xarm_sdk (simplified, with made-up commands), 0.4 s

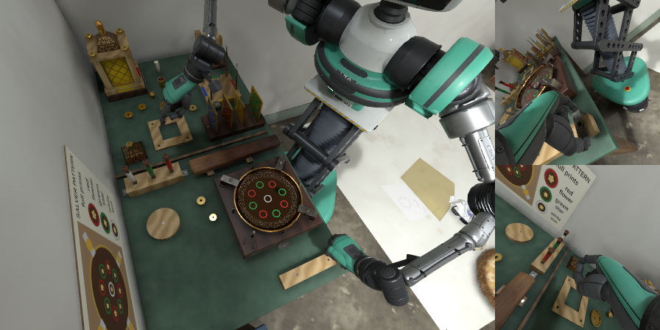R 499 -295 191, -1 -1 -100, 93 -37 0, 0, tips 33 78 95, 28 110 121, 5 40 64, -10 37 58, -22 37 54. L 418 312 39, 0 0 -100, 36 93 0, 34, tips 15 -13 125, 15 -80 125, 7 -44 66, -10 -40 59, -22 -40 53. Base. Camera 755 188 805, -40 -31 -86, -71 70 8
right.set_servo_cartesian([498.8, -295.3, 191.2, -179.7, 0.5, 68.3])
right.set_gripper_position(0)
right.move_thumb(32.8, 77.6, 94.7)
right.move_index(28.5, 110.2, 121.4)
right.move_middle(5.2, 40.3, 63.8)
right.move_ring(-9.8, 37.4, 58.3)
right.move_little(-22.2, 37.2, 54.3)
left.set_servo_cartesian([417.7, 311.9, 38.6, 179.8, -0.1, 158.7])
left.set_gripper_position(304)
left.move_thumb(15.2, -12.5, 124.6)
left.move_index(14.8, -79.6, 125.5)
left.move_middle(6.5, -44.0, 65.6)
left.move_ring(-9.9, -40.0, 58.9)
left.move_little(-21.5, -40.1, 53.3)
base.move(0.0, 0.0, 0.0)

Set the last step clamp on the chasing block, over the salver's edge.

right.set_servo_cartesian([498.9, -295.2, 191.2, -179.7, 0.5, 68.3])
right.set_gripper_position(4)
right.move_thumb(32.7, 77.0, 95.3)
right.move_index(28.9, 110.3, 121.4)
right.move_middle(5.2, 40.0, 63.4)
right.move_ring(-9.9, 37.5, 58.2)
right.move_little(-22.0, 37.6, 54.7)
left.set_servo_cartesian([419.4, 310.2, 84.0, 179.8, -0.1, 160.3])
left.set_gripper_position(178)
left.move_thumb(16.2, -29.6, 122.6)
left.move_index(17.5, -59.5, 122.4)
left.move_middle(6.5, -45.0, 62.7)
left.move_ring(-9.9, -41.5, 56.0)
left.move_little(-21.5, -41.1, 51.3)
base.move(0.1, 0.2, 0.0)
